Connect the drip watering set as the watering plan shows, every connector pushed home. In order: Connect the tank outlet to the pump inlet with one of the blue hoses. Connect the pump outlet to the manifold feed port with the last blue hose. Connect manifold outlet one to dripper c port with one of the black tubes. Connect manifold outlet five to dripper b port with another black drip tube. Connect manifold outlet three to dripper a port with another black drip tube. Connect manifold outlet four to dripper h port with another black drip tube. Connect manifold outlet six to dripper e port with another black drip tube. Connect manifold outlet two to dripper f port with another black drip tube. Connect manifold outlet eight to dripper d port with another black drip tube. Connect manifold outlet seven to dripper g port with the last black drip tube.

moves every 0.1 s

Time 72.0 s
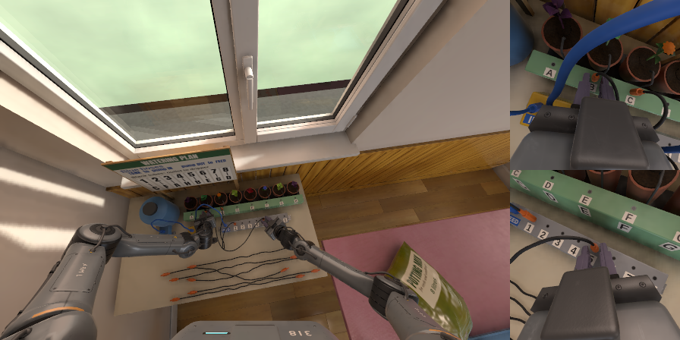C566 R513743283453574549572500570021e596644216 L434736292478575563595500532021e394623251 E500566

R502496498 L502499494
R503492496500500501500 L505497487
R506487494 L509495476
R508482492500500499500 L512494466e504507495
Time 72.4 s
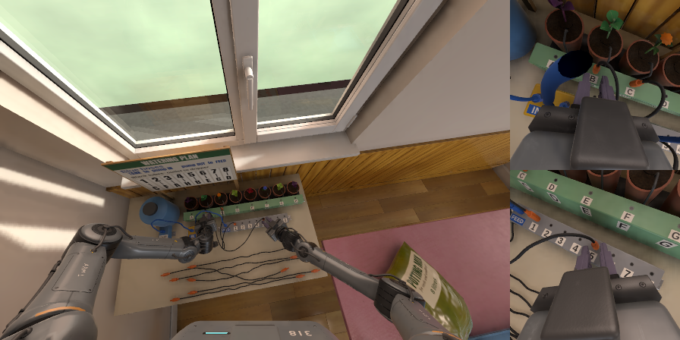C566 R515739281452573549572500570021e599642215 L436734286478575563595500532021e394623251 E500566

R508479492500498497500 L515494459499501500500e506513489
R506479492498495495500 L514494456498503501500e508514488
R505478494497493493500 L513493461496507503500e506511490
R504477496497492491500 L512492466494511504500e502507491
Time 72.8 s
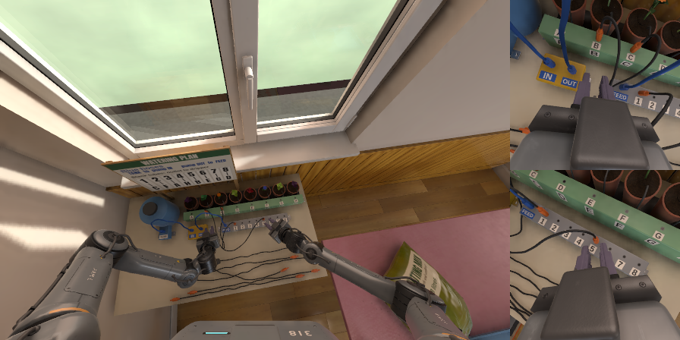C566 R518729278455578544567497574021e608638215 L443731268481577561596503527021e396628246 E500566

R504477496497491491500 L509493471493514505500e495502490
R504477495497491491500 L505494476492515505500e488499488
R505478495497491491500 L501496481492515505500e481495485
R506480494497491490500 L497499485492516505500e478492482
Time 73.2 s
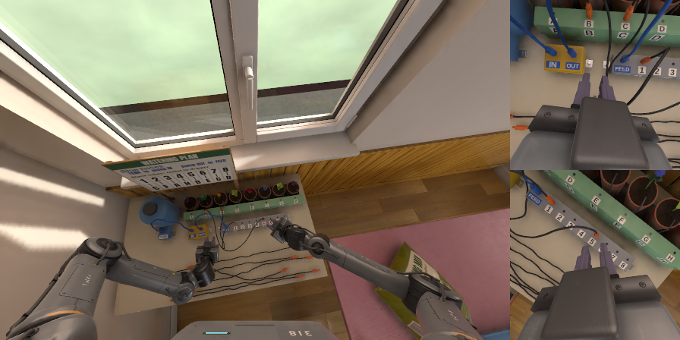C566 R520720276461585536557492582021e613633219 L445729258487582556599511507021e391628241 E500566

R511483493497491490500 L495500487491516505500e477490481
R516488492496491491500 L494501488491515505500e478490483
R520492491496491491500 L495501488491515505500e481488489
R523496489497491490500 L494500488491516505500
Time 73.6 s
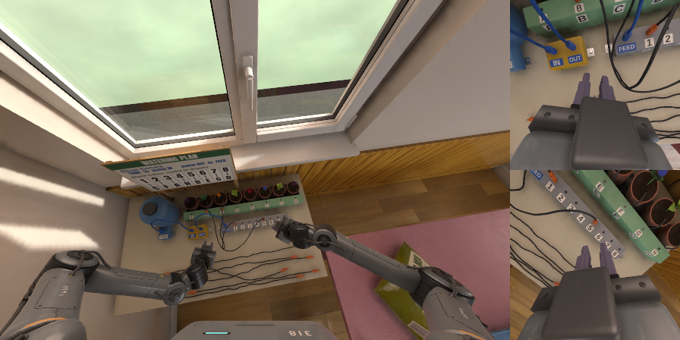C566 R525713273469591526544489589021e617629223 L443729252492588547597518481021e382623234 E500566

R524498489497491490500 L493500489491516505500
R523498488496491491500 L493501488491515505500
R523501488496491491500 L494501487491515505500
R523504487497491490500 L494500487491515505500
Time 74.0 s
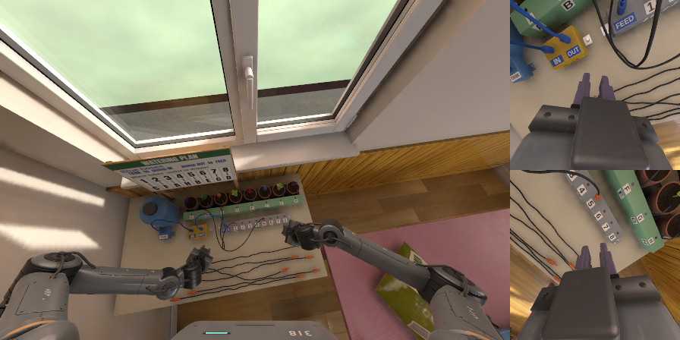C566 R537712267481597517527488596021e620626224 L440729246495594534586522453021e376618233 E500566

R523506486497491490500 L493500488491515505500
R522507486496491490500 L493500488491516505500
R521509486496491490500 L492500487491516505500e497493504
R520511487497491491500 L493499487491515505500
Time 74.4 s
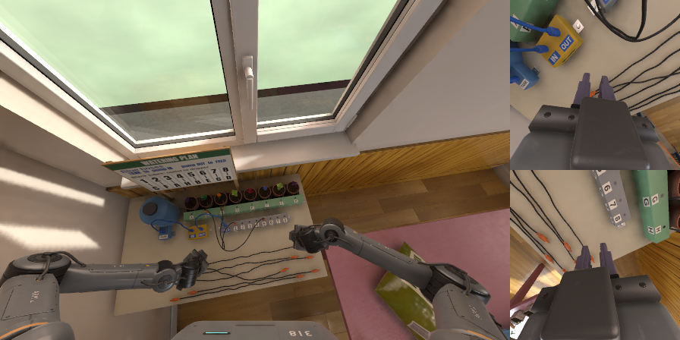C566 R547716261494599511511490599021e621625225 L437729240494597523570520431021e374614234 E500566

R520513488497491490500 L493499487491515506500
R520514488497491490500 L493500487491515506500
R518515489497491491500 L492500488491515505500
R519515489497491490500 L492500487491515505500
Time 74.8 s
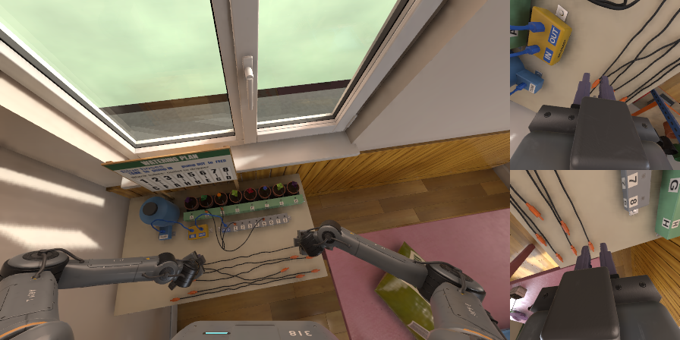C566 R556722255508600506496494600021e620626226 L434729235490599511550514414021e374613235 E500566

R518515489497492490500 L492499488491516505500
R515515490497493490500 L492499488491516506500
R511516493498495489500 L493500489491514506500
R508517496500497488500 L493503489492513507500e513511510
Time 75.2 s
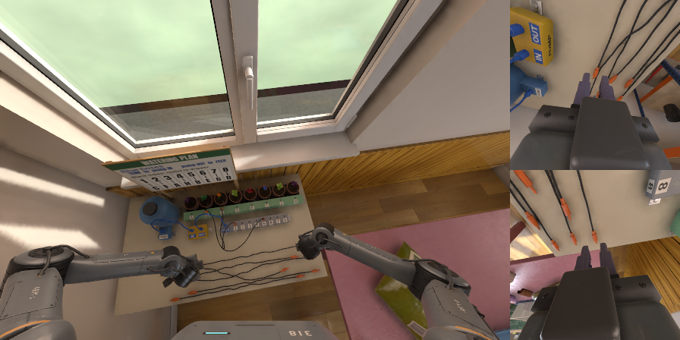C566 R563729251523597504485500599021e615629227 L430728229483599501527505404021e376615237 E500566

R505518498501498487500 L493509492493510510500
R503518500502500486500 L495514495494506513500
R501517500503500486500 L497519497495503516500
R500517500503500488500 L498523498496501517500e551537507
